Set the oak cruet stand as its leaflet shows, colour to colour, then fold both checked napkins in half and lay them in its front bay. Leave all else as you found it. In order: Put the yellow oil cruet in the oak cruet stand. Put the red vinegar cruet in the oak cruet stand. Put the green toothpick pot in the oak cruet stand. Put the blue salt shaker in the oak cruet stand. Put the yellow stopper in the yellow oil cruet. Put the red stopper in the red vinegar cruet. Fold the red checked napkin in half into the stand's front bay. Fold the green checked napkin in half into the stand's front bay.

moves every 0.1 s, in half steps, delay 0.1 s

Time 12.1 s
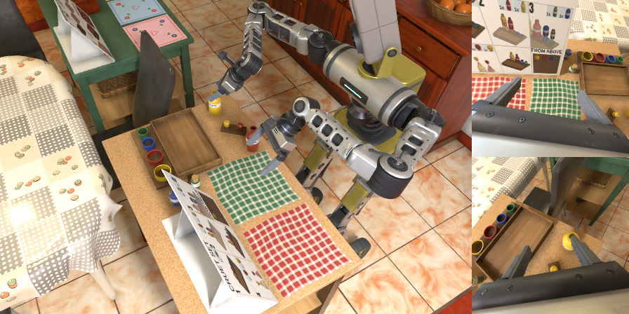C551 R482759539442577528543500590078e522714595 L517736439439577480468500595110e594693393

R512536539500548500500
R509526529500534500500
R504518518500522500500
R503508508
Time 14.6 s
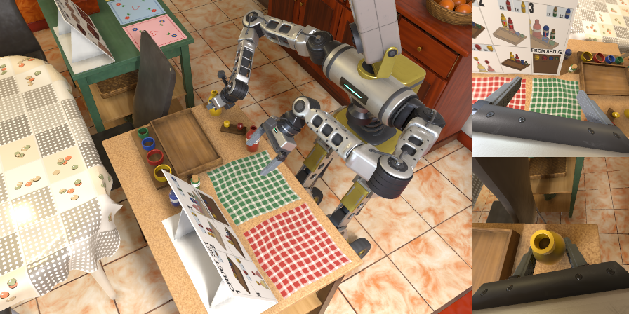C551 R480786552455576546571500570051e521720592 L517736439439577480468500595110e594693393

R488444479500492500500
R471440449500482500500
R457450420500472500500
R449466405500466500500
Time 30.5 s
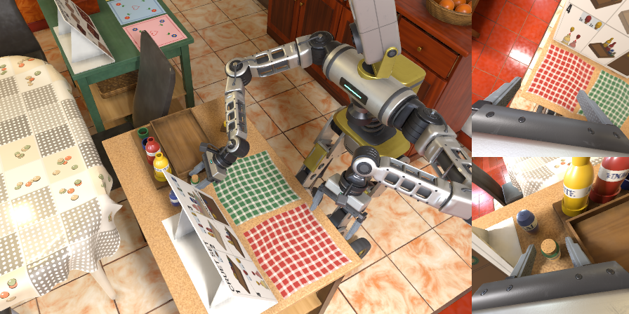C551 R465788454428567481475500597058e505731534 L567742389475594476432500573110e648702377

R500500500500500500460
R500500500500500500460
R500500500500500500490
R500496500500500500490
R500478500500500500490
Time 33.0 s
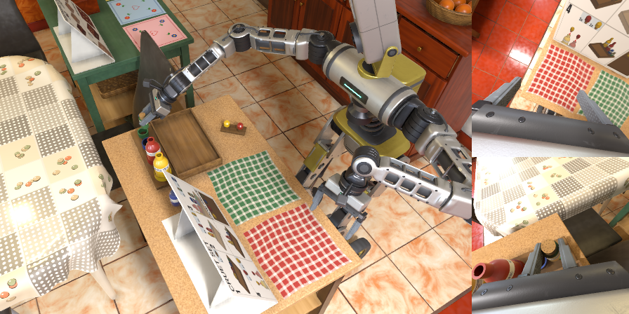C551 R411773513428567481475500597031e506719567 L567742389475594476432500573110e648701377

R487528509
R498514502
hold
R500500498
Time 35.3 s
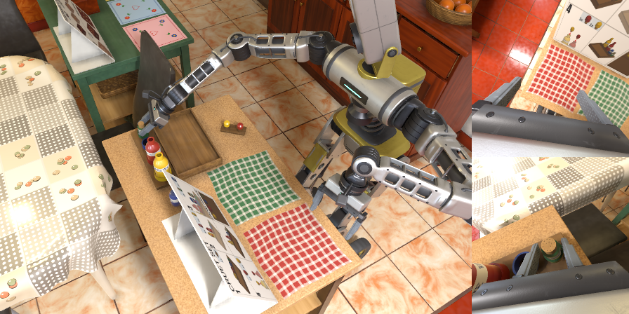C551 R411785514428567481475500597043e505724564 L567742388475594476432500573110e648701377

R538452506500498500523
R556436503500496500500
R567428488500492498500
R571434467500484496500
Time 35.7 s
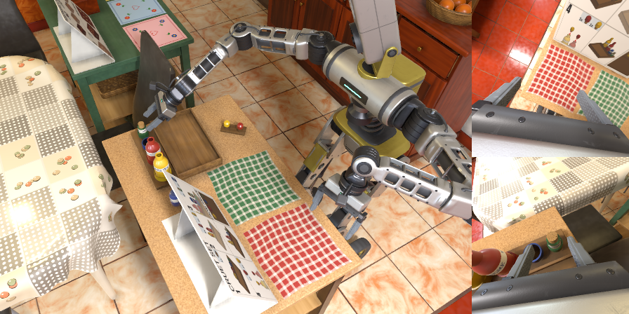C551 R422772514429567479472500596066e509718576 L567742389475594476432500573110e648701377

R573440451502478496500
R575442445502476496500
R576446439503476494500e501476506
R573454430503474494500
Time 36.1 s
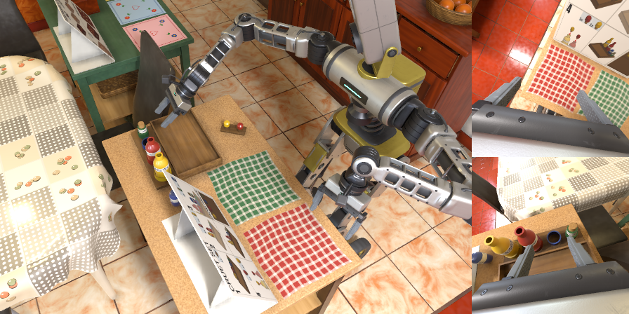C551 R438759502435569469456500590066e511714580 L567742389475594476432500573110e648701377

R568466422503472494500
R563480411503470494500
R553496405502468496500
R542514399502468496500e475500443
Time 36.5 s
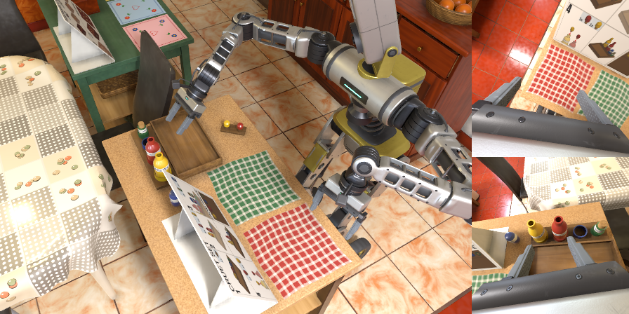C551 R451755484446572457438500578066e508712574 L567742389475594476432500573110e648701377

R527532400502470496500e474500433
R515542401502474496500e477510426
R507552406504476496500 L500500500502500500500
R500558410504476496500
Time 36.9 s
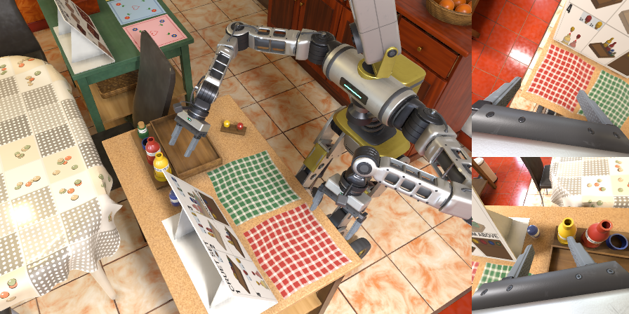C551 R455763462457575449423500564066e503714558 L567742389475594477432500573110e648701377

R497558419502478498500
R497550429502482498500
R497540445502486500500
R497526464500492500500
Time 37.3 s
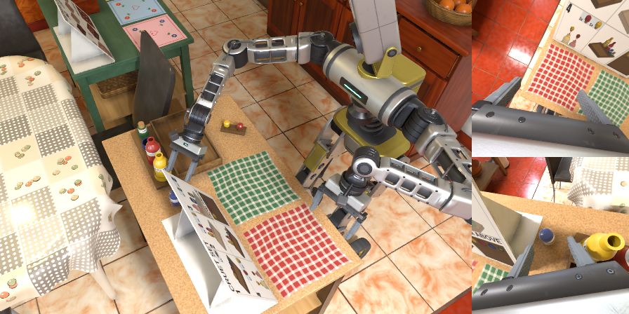C551 R454774447466577445415500552066e502720542 L567742389475594477432500573110e648701377

R498514482500496500500
R499506494
hold
R500500500
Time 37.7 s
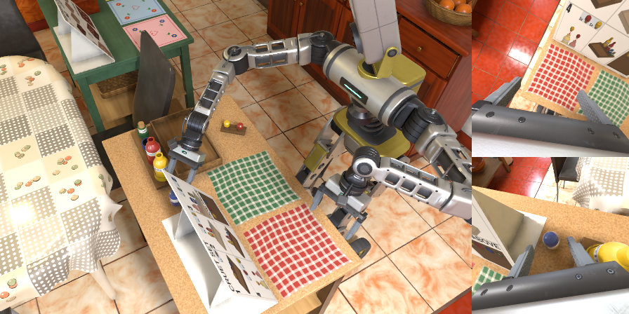C551 R454776444467577445414500551066e502721539 L567742389475594477432500573110e648701377

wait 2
R497514494
R491528485
R490540481
R488542479
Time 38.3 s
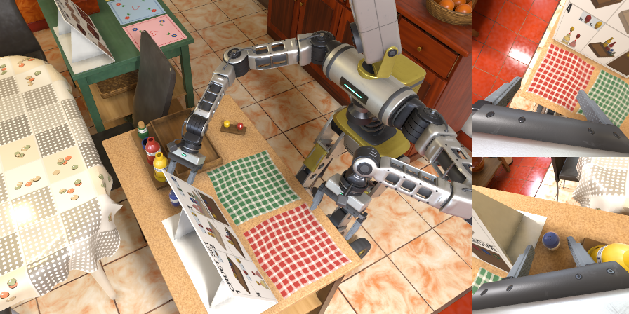C551 R453780442467577445414500551066e503724535 L567742389475594477432500573110e648701377

R490538481
R491528485
R493518489
R495514489
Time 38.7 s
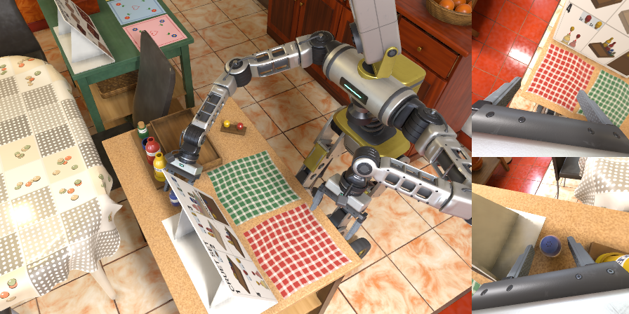C551 R451787439467577445414500551066e505728529 L567742389475594477432500573110e648701377

hold
hold
hold
R500500502500500500460
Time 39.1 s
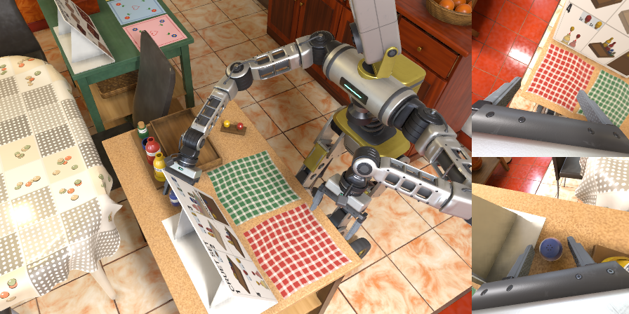C551 R450789437467577445414500551066e505729527 L567742389475594477432500573110e648701377

R500500500500500500460
R500500500500500500460
R500500500500500500490
R500496500500500500490
R500478500500500500490e495482506
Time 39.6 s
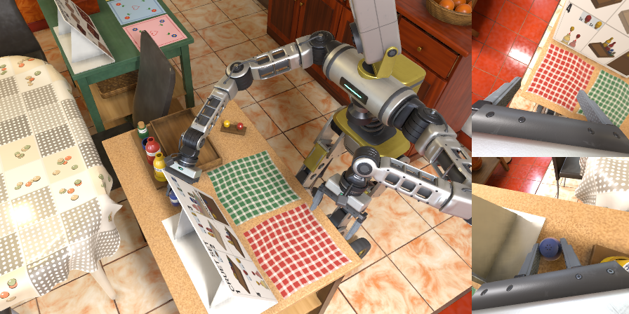C551 R450789438467577445414500551039e505729527 L567742389475594477432500573110e648701377

R498452502e491468511
R495424508500502500500
R493404515500504500500
R488394523500506500500
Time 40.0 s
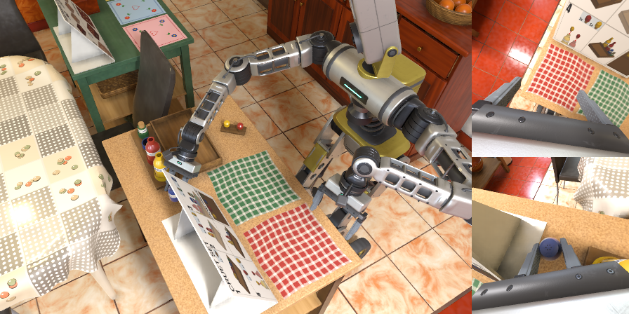C551 R450777439466577445414500552039e503721532 L567742389475594477432500573110e648701377

R485396527500506500500
R483398529500506500500e494450526
R481404534500508500500e496450524
R471422554500514500500e497460534
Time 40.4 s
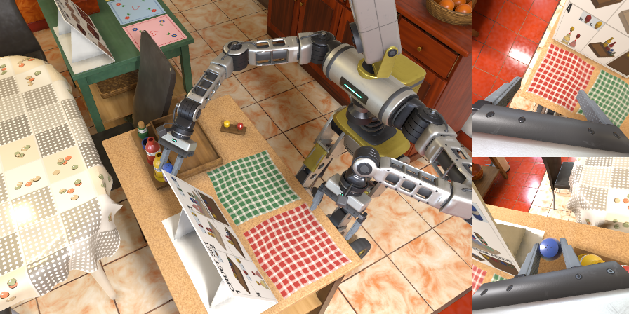C551 R446754445464576447417500556039e501710538 L567742389475594477432500573110e648702377

R459444574500518500500e498474544
R452470588498520500500e499486552
R447490595500524500500
R447500597500524500500
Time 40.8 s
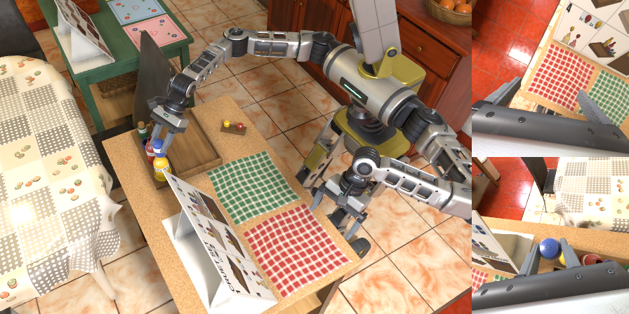C551 R437744461457576452426500567039e502707549 L567742389475594477432500573110e648702377

R447500595500524500500
R449508598500524500500
R451520594500524500500
R456546580500520500500e505510529
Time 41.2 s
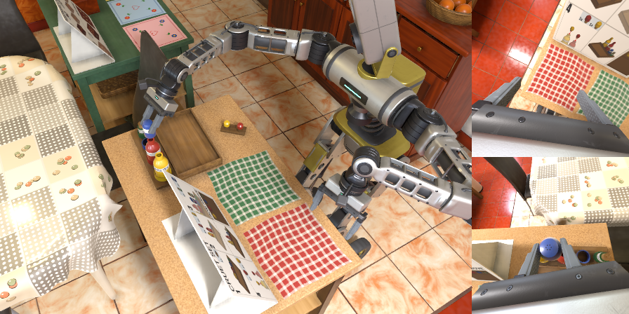C551 R426745482449576461439500579039e503708558 L567742389475594477432500573110e648702377

R466570563500516500500
R474588546500512500500
R481596534500508500500
R485590527500506500500
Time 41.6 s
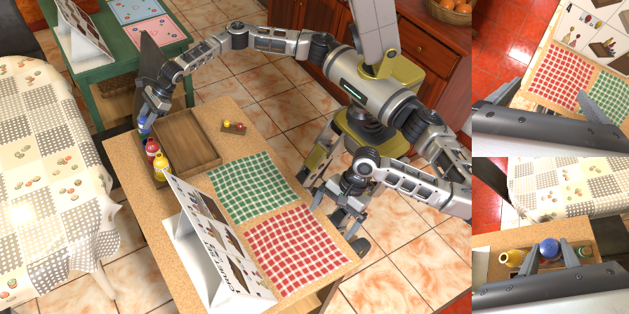C551 R419761495445577466448500585039e503714561 L567742389475594477432500573110e648702377

R490576521500506500500
R495554514
R497534506
R500514500
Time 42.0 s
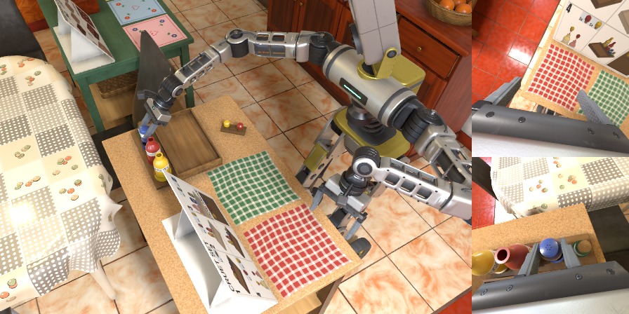C551 R417776499444577468451500587039e504720560 L567742389475594477432500573110e648702377

R500504500
hold
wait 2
R502510502
R502522504
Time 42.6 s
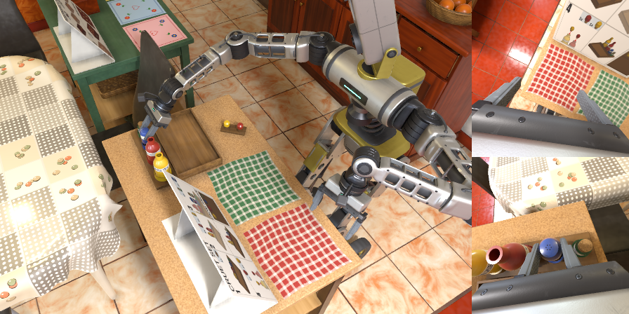C551 R417777499444577468451500587039e504721560 L567742389475594477432500573110e648702377

R500528504
R500526500
R500524500
R500520500
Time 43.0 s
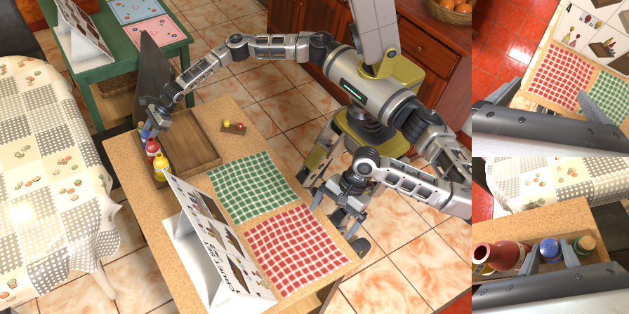C551 R417783500444577468451500587039e504723559 L567742389475594477432500573110e648702377

R500512500
hold
hold
R502506500500500500515
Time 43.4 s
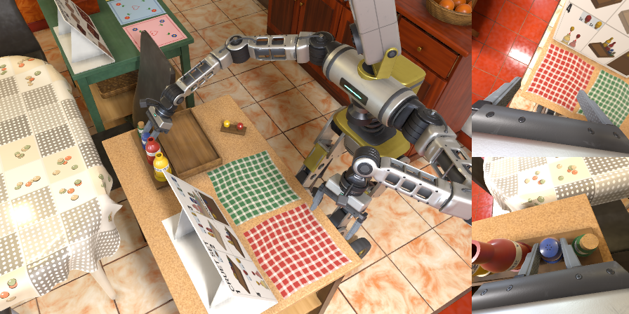C551 R417785500444576468451500587039e504724559 L567742389475594477432500573110e648702377

R502506500500500500512e498494498
R500504500
hold
R502496500
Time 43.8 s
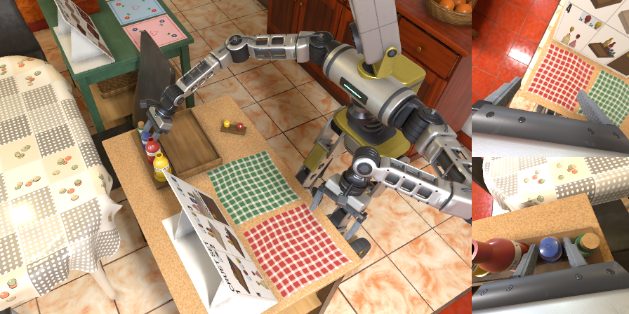C551 R417785500444576468451500587051e504723558 L567742389475594477432500573110e648702377

R511480507
R525460514
R548446525502508498500
R567446530502516498500
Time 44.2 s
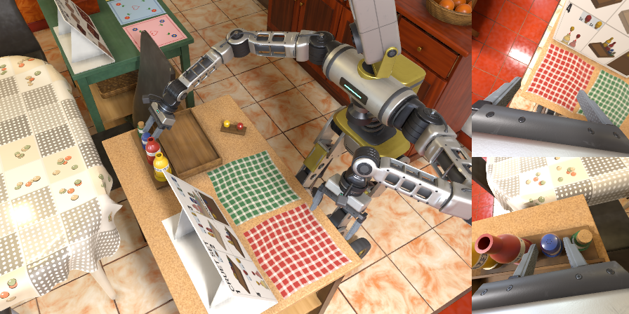C551 R423778502444577470453500588051e506719567 L567742389475594477432500573110e648702377

R581468532502526496500
R586496530501534494500
R588510528501536492500
R588514528503538492500
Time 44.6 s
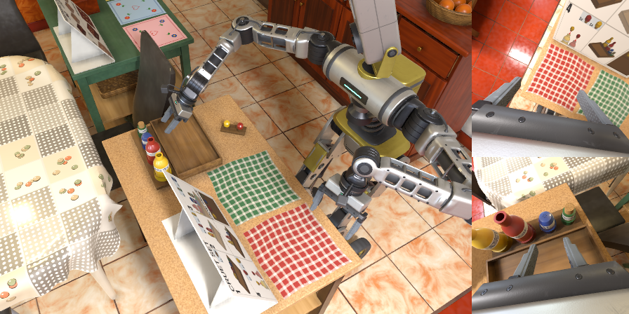C551 R441775509441579483473500596051e510716578 L567742389475594477432500573110e648702377

R590514528503538492500
R590514526501538494500e507494513
R590514528501538494500e505496509
R590512528501538492500 L500500500
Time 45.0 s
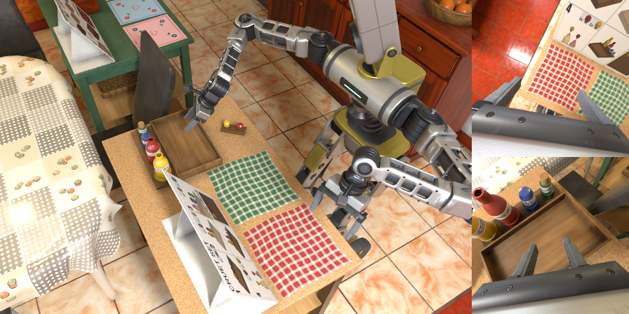C551 R460777515442581500501500600051e512715582 L567742389475594477432500573110e648701377

R592514527501538492500
R592514527501538492500
R592514527499538492500
R590512526499538492500
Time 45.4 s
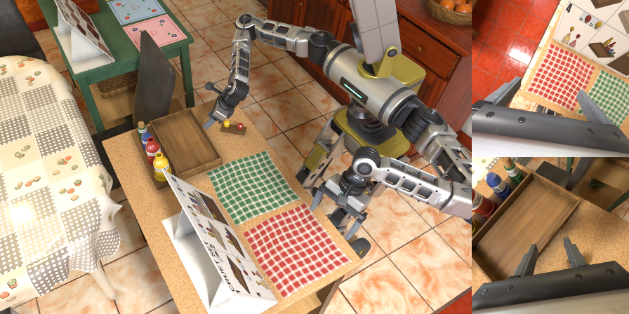C551 R480779520448584515528501596051e513717582 L567742389475594477432500573110e648701377

R582512526499534494500
R572510521499528494500
R553508515500522496500e495502491
R533506509500514496500
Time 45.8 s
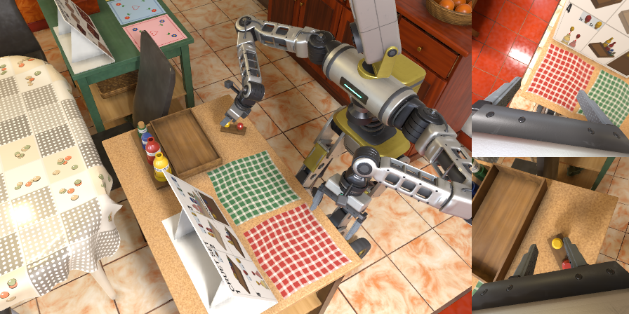C551 R495781525455586524548501588051e513719582 L567742389475594477432500573110e648701377

R516504503
hold
R500500500
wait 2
R496516502
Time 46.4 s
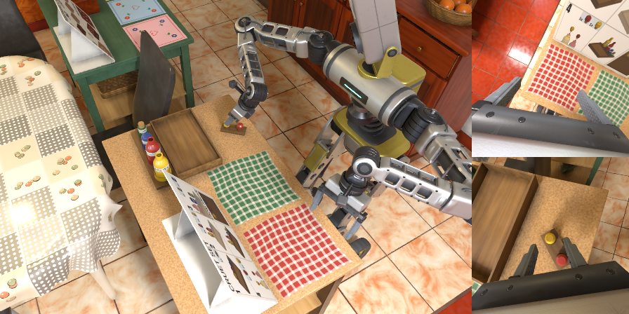C551 R497781525457587525550500587051e512719581 L567742389475594477432500573110e648701377

R491532505
R489536507
R489530505
R491524505
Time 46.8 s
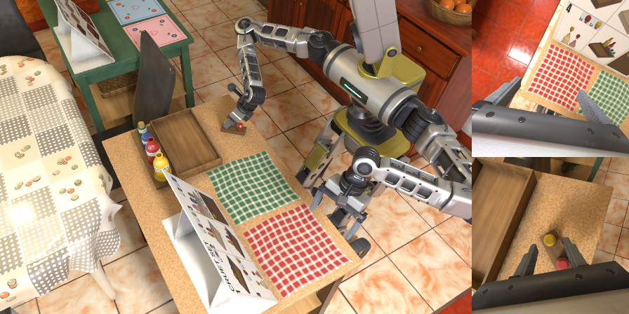C551 R495787526457587525550500586051e513721582 L567742389475594477432500573110e648701377

R494518503
R496510504
hold
hold
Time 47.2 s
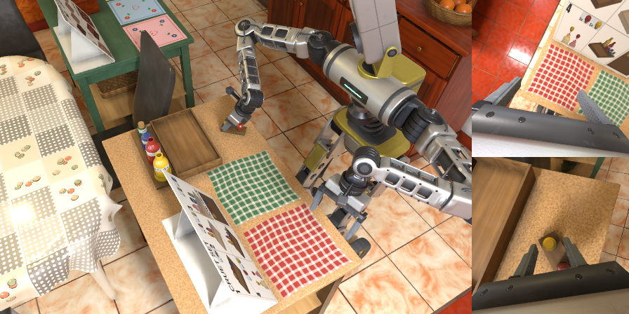C551 R494791527457587525550500586051e513722582 L567742389475594477432500573110e648701377

R500500500500502500460
R500500500500502500460
R500500500500500500460
R500500500500500500490
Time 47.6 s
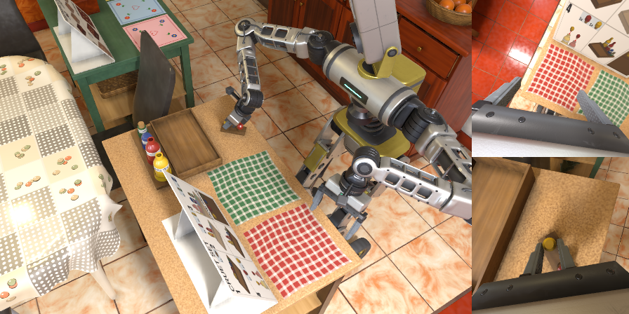C551 R494791527457587526551500586024e513722582 L567742389475594477432500573110e648701377

R500496500500500500490
R498478498500500500490
R495458493500498500500
R476448474500490500500
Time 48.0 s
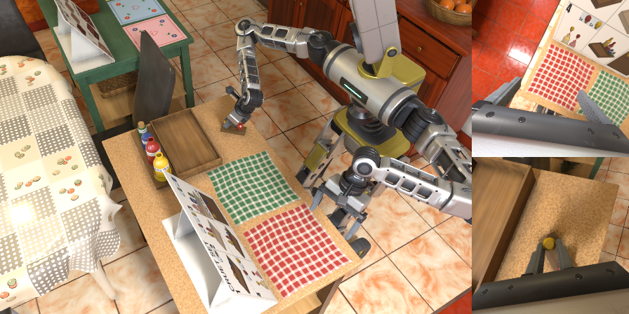C551 R494788527457587525551500586023e513720582 L567742389475594477432500573110e648701377

R454448452500482500500
R440454434500476500500e477484464
R432462429500474500500e476482458
R430466427500472502500e476484452
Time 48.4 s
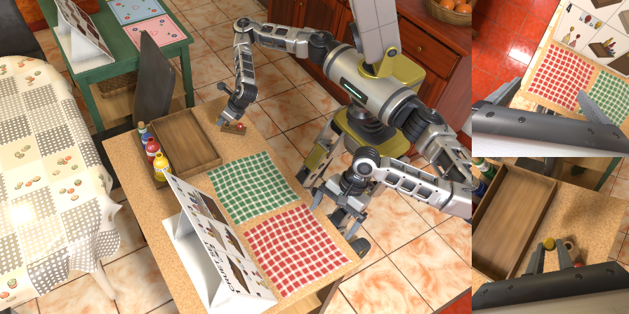C551 R483777516454587519538500593024e509717575 L567742389475594477432500573110e648701377

R431468425500472502500
R433468425500472500500
R432466427498472500500
R432468427498474502500
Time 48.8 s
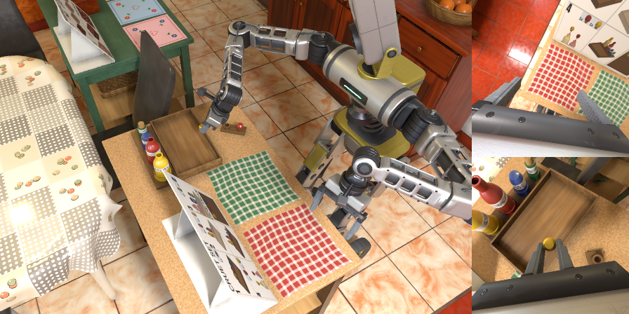C551 R468770500451587510518499598024e505715565 L567742389475594477432500573110e648702377

R432468427500474502500
R432468427500472502500e487486441
R433466425498472502500e490482439
R432466427498472502500
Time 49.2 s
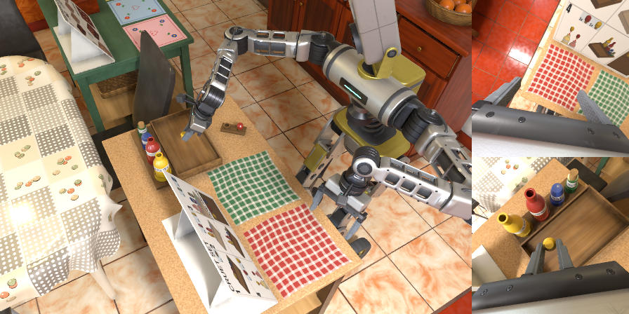C551 R454763484450587499498500600024e502712552 L567741389475594477432500573110e648701377

R436470430500474500500
R444474436500476500500
R453482447500480502500
R467498467500488502500
